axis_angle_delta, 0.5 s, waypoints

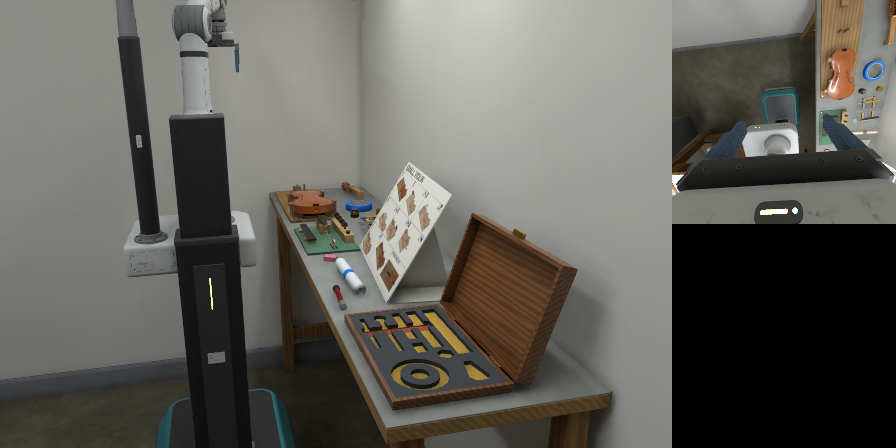R 428 -74 533, 0 0 -100, -1 -100 0, 110. Base. Camera -1632 -33 582, 94 -20 -29, -21 -98 -1

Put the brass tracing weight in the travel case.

position: -1.7 -7.8 -7.0; rotation: 0.01 0.00 -1.00 16.3; gripper: 5.2
base: 0.1 0.0 0.0
